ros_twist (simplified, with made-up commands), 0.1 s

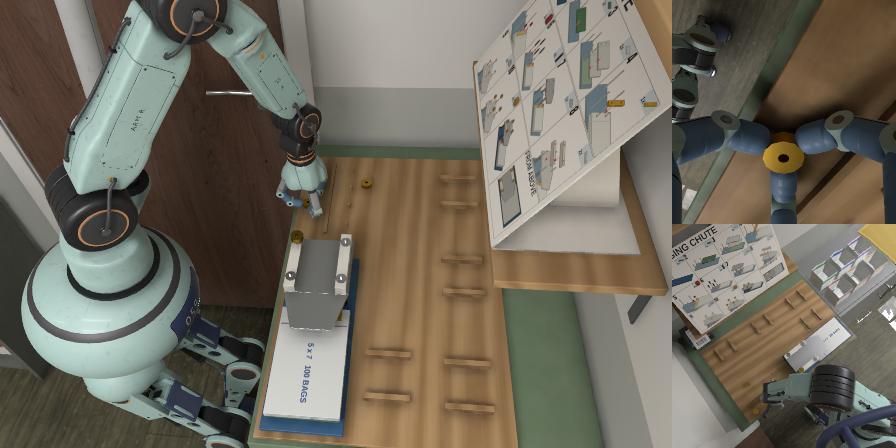R 276 251 10, 0 0 -100, 100 0 0, 20, tips 0 -19 132, 15 8 132, -15 9 132. Base. Camera 482 -574 932, -12 64 -76, 99 11 -6

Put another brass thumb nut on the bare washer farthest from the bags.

twist: {linear: {x: 0.001, y: 0.000, z: 0.017}, angular: {x: 0.00, y: 0.00, z: 0.00}}
gripper: {position: 0.005}
thumb: {thumb_x: 0.000, thumb_y: 0.000, thumb_z: 0.000}
index: {index_x: 0.000, index_y: 0.000, index_z: 0.000}
middle: {middle_x: 0.000, middle_y: 0.000, middle_z: 0.000}
cmd_vel: {linear: {x: 0.000, y: 0.000}, angular: {z: 0.00}}
